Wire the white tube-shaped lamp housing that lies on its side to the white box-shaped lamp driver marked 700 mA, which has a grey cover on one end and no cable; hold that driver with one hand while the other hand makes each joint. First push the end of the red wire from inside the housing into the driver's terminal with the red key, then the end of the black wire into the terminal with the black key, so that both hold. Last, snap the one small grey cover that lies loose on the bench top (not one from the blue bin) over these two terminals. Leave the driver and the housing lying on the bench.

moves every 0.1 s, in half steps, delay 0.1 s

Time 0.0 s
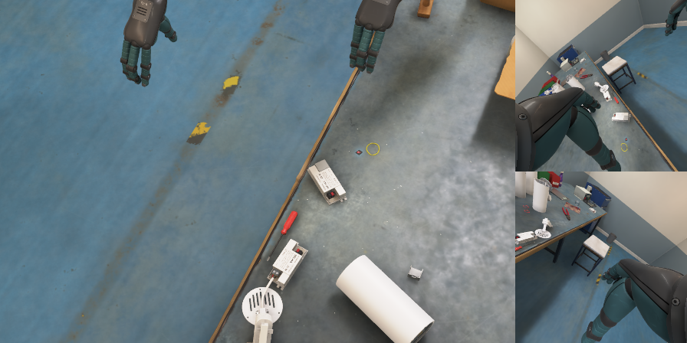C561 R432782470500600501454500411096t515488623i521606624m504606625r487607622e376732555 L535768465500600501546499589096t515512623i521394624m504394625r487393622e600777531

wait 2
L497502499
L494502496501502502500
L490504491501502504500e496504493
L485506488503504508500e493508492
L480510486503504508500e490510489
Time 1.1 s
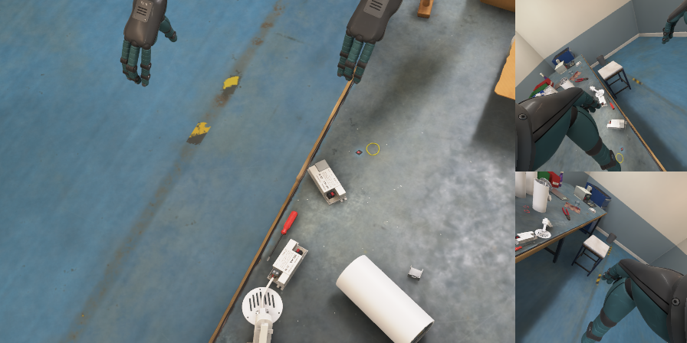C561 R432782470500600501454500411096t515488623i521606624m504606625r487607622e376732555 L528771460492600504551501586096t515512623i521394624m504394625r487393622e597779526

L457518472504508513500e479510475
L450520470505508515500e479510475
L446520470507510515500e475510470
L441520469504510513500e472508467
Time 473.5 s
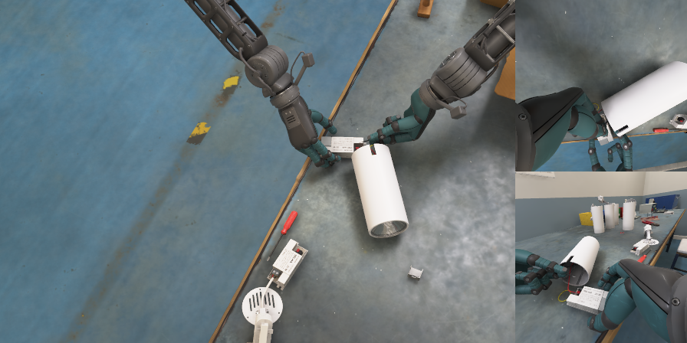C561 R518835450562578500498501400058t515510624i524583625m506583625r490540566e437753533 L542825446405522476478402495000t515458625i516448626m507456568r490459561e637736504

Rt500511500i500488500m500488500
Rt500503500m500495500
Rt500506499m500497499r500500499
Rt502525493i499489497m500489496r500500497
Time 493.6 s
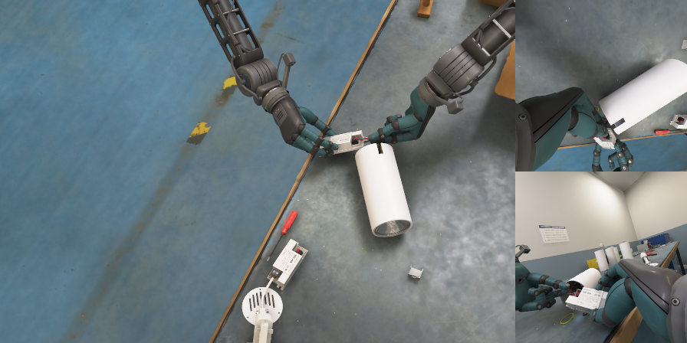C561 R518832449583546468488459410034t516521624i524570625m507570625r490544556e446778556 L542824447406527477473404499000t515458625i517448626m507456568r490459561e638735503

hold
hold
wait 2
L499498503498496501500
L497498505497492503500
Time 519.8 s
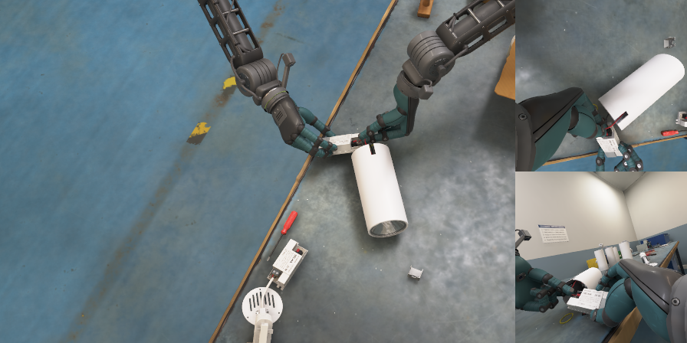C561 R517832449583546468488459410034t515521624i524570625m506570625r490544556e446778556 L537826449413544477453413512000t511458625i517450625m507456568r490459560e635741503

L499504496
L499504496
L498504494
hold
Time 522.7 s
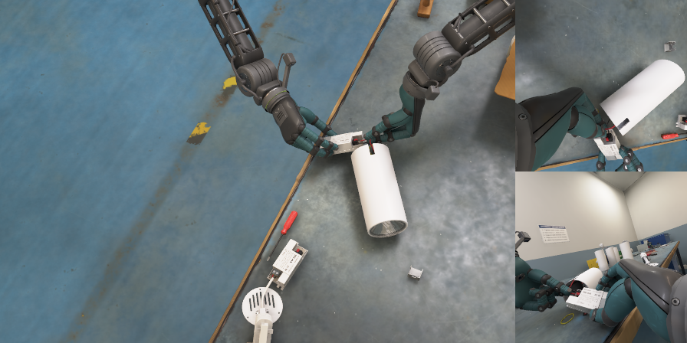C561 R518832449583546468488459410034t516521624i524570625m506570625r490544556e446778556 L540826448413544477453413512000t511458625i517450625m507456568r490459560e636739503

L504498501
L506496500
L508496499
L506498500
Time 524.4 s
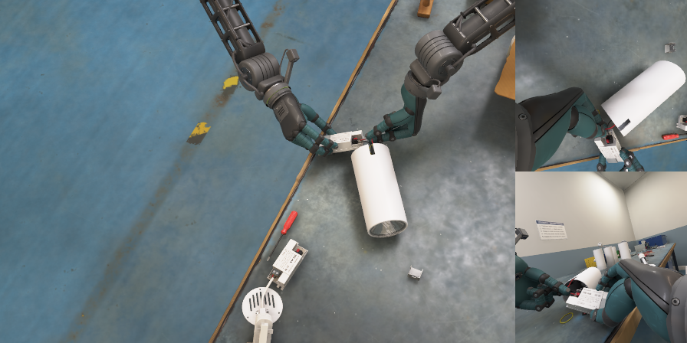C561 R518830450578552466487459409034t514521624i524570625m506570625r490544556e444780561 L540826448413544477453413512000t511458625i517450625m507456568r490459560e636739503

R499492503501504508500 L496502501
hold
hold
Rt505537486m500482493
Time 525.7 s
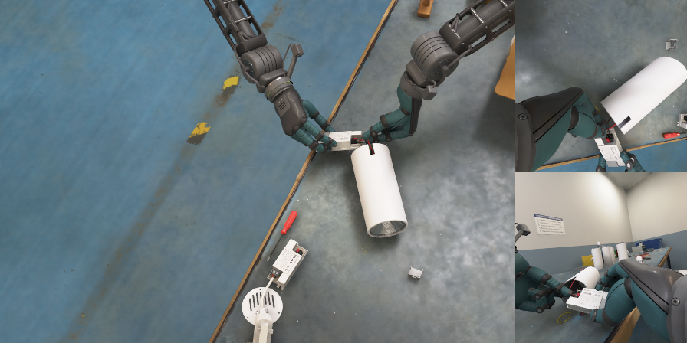C561 R517829451575556464487459410034t515521624i524570625m506570625r490544556e444781563 L539827449413544477453413512000t511458625i517450625m507456568r490459560e635740503

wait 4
L496500499
L494500500
L491502499
hold
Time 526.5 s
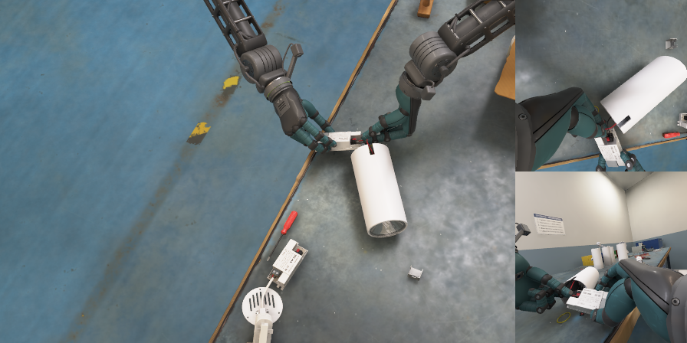C561 R517830451574556464487459410034t515521624i524570625m506570625r490544556e444781563 L538827449413544477453413512000t511458625i517450625m507456568r490459560e635741503

hold
hold
hold
L494500500
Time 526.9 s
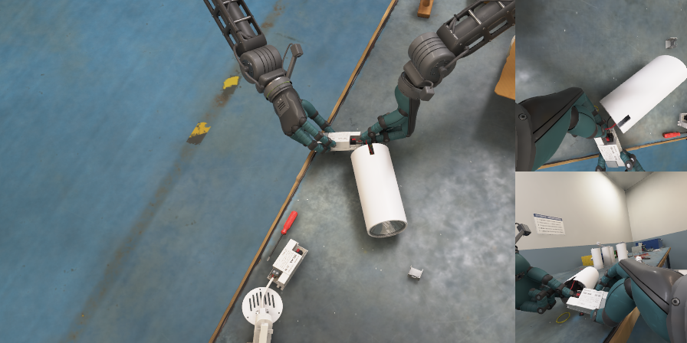C561 R517830451574556464487459410034t515521624i524570625m506570625r490544556e444781563 L538827448413544477453413512000t511458625i517450625m507456568r490459560e635741503

hold
hold
hold
L500498500
L506496498
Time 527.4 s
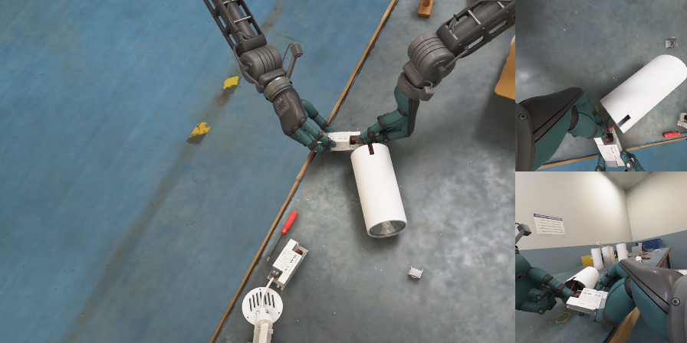C561 R517829451574556464487459410034t515521624i524570625m506570625r490544556e444781563 L538827448413544477453413512000t511458625i517450625m507456568r490459560e635741503

Rt506537486i498480493 L510496499
L510496499
L510496499
L512496498
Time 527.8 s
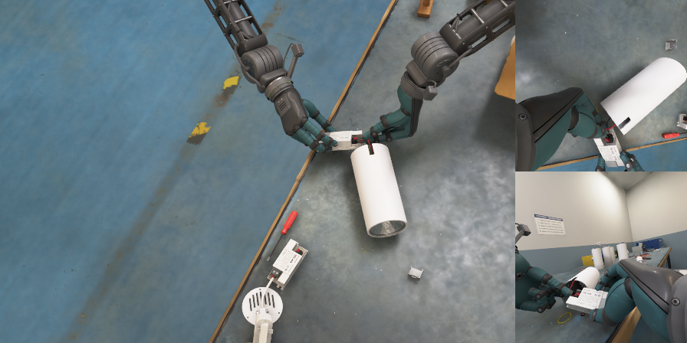C561 R518829451575556464487459410034t516521624i524570625m506570625r490544556e444781563 L539826448413544477453413512000t511458625i517450625m507456568r490459560e636740503

L515498499
Rt504538486i497479493 L513498500
L513498500
L511498501
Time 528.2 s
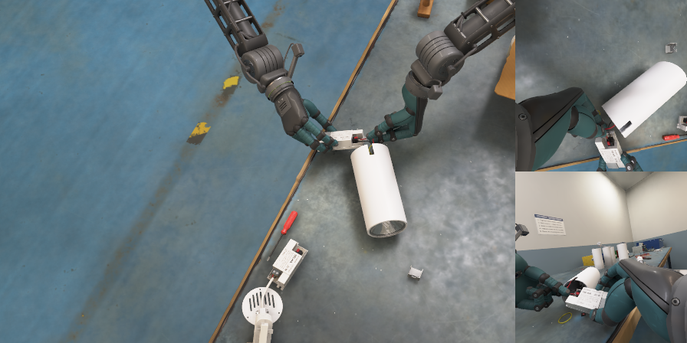C561 R518829451575556464487459410034t516521624i524570625m507570625r490544556e444781563 L542826448413543477453413512000t511458625i517450625m507456568r490459560e637738504

hold
hold
L504500499
hold
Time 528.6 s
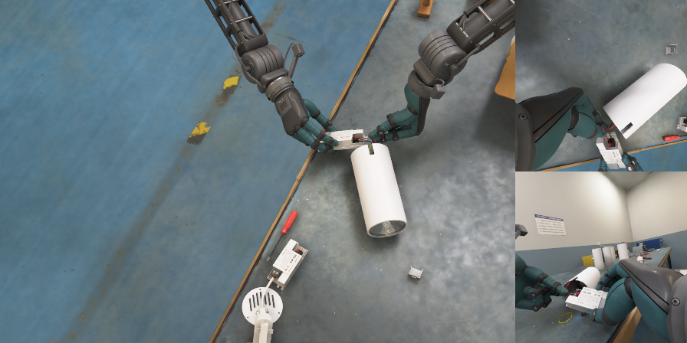C561 R518829451575556464488459410034t516521624i524570625m507570625r490544556e445781562 L542826448413543477453413513000t511458625i517450625m507456568r490459560e637737504

hold
hold
L506498500
L508498499
hold
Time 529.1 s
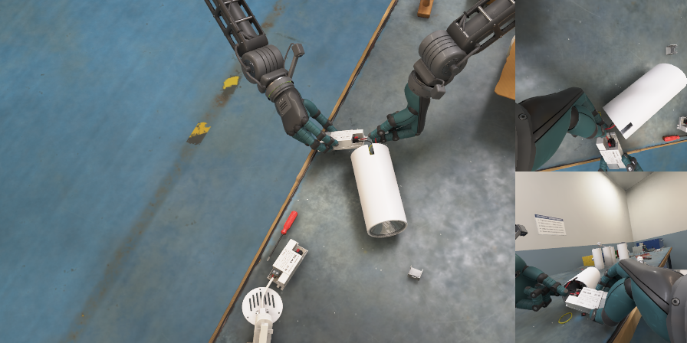C561 R518829451575556464488459410034t516521624i524570625m507570625r490544556e445781562 L543826448413543477453413513000t511458625i517450625m507456568r490459560e637737504

hold
hold
L506500500
L511498501
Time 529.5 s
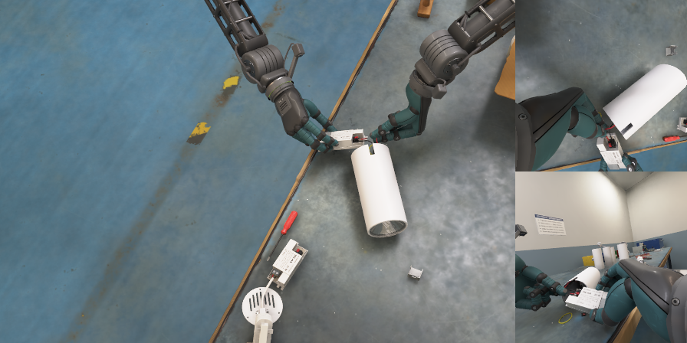C561 R518829451575556464488459410034t516521624i524570625m507570625r490544556e445781562 L543825448413543477453413513000t511458625i517450625m507456568r490459560e638736504

hold
hold
hold
Rt503538486
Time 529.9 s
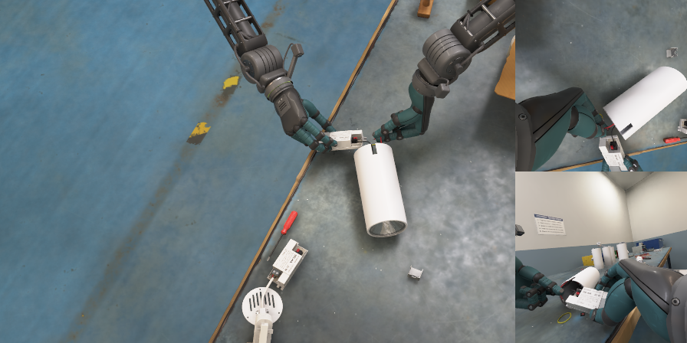C561 R517829451575556464487459410034t516521624i524570625m506570625r490544556e444781563 L544825448413544477453413512000t511458625i517450625m507456568r490459560e638735504

hold
hold
R501502502503502497500 L499498498501500504500
R501502502506504494500 L497496499504500505500
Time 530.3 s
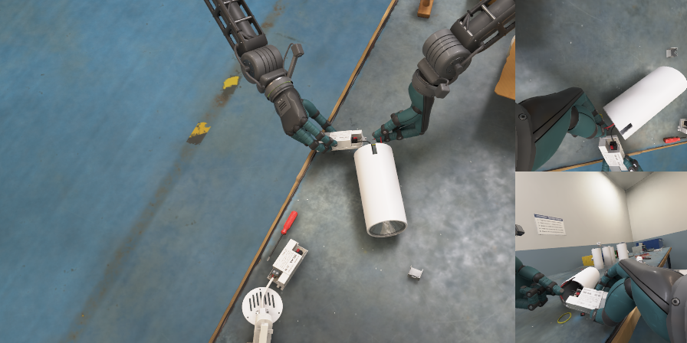C561 R518829451575556464487459410034t515521624i524570625m506570625r490544556e444781563 L544825448413544477453413512000t511458625i517450625m507456568r490459560e638735504

R501504504509504489500 L499496498504498507500
R503506503511504488500 L499494498507498508500
R501508504512506485500 L497494497508500510500
R504506505512506485500 L497492497508500510500
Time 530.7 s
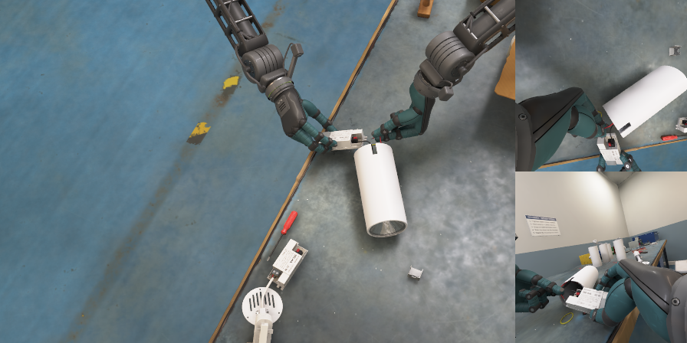C561 R518830451578552465481468407034t515521624i524570625m506570625r490544556e445782563 L544824448411539478458409508000t511458625i517450625m507456568r490459560e638734504

R502506506513506483500 L495494497508498510500
R502506506513506483500 L495494497508498512500
R502508506513508483500 L493494498508498512500
R504506505514508485500 L495494497508500512500
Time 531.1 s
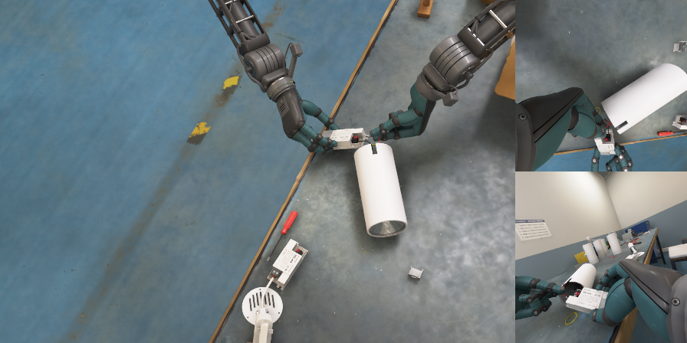C561 R519831453582546466473479406034t515521624i524570625m506570625r490544556e446783565 L543822447408533479466406502000t511458625i517450625m507456568r490459560e638734504

R504506507514506485500 L495496497506500513500
R504504505514506485500 L492498496506498513500
R502506506512506485500 L492498496506498511500
R504504505510506486500 L493498498507498508500e496500495
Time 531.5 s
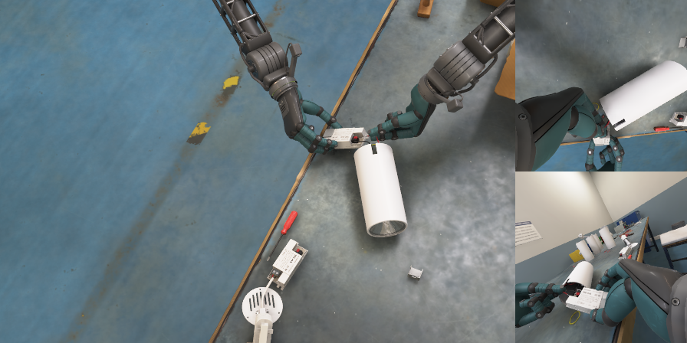C561 R520832454585540466467491406034t515521624i524570625m506570625r490544556e447784566 L541822447406527479473404497000t511458625i517450625m507456568r490459560e638735504

R503504503509504489500 L497498497506500506500
R505502503507504489500 L497498497504500507500
R503502501504502494500 L497500499
hold
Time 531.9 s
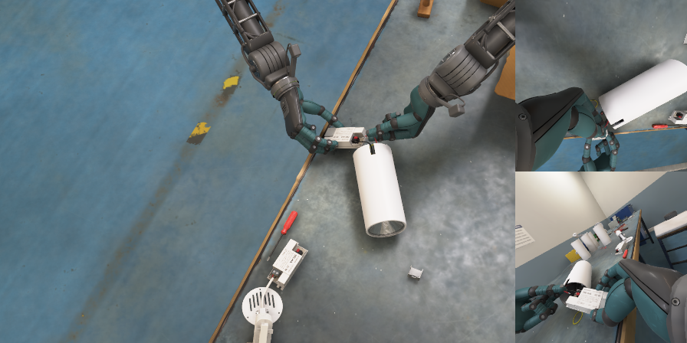C561 R520833454587536466464498407034t515521624i524570625m506570625r490544556e448784567 L541821446405523479477403494000t511458625i517450625m507456568r490459560e637735503

hold
hold
hold
L498502501
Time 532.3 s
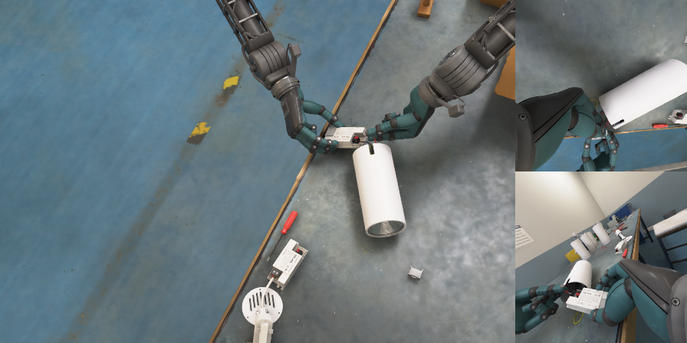C561 R520833454587536466464498407034t515521624i524570625m506570625r490544556e448784567 L540821446405523479477403494000t511458625i517450625m507456568r490459560e637735503

L497506499
L497508499
L499508498
L500508500
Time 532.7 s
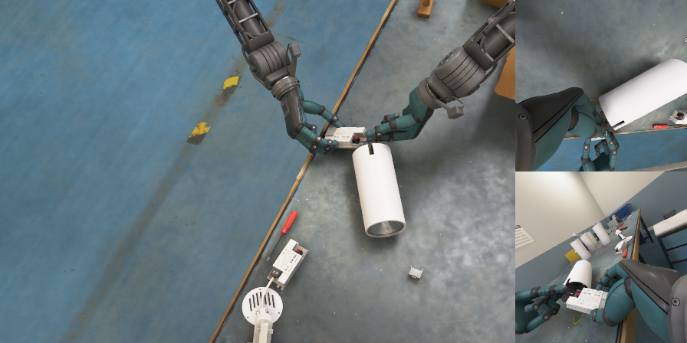C561 R520833454587536466464498407034t515521624i524570625m506570625r490544556e448784567 L540822446405523479478403494000t511458625i517450625m507456568r490459560e637736503

L500508500
L498506501
hold
hold
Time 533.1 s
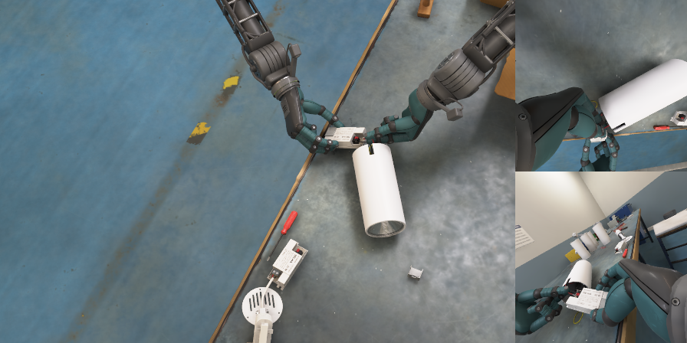C561 R520833454587536466464498407034t515521624i524570625m506570625r490544556e448784567 L540824446405523479477403494000t511458625i517450625m507456568r490459560e636737503

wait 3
L499500503
L497500503
L495502504
L495502504
L495504504
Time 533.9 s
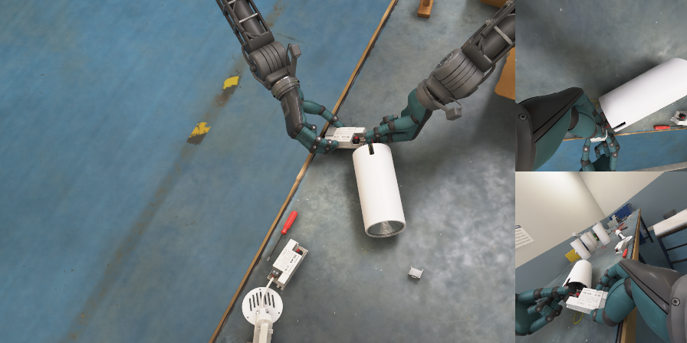C561 R520833454587536466464498407034t515521624i524570625m506570625r490544556e448784567 L539824446405523479477403494000t511458625i517450625m507456568r490459560e636737503

L495502504
L494504502
L494502502
hold
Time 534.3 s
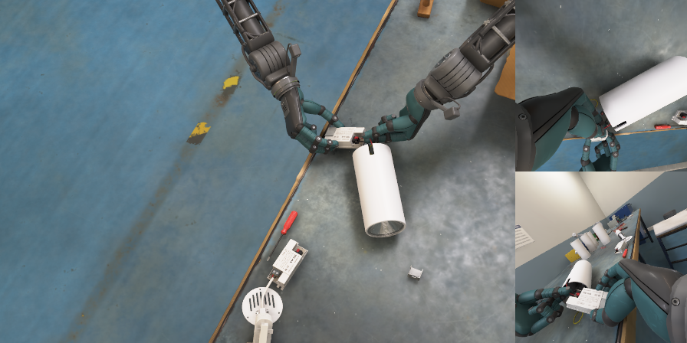C561 R520833454587536466464498407034t515521624i524570625m506570625r490544556e448784567 L539824447405523479477403494000t511458625i517450625m507456568r490459560e636738503

hold
L497502503
hold
hold
